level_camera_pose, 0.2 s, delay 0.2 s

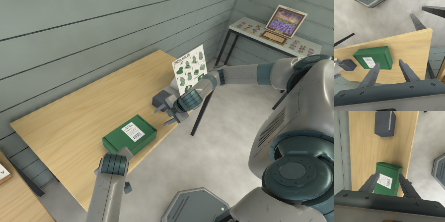R 72 706 610, -39 87 32, 66 50 -56, 70. L -115 713 356, -14 85 51, -72 27 -64, 70. Base. Camera 910, 11 73 68, 99 -14 0
R518676403461587532566550444070 L471678339486585551428527436070 B500500500

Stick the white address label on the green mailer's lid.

R524674405462587532566550444070 L471676338486585551428527436070
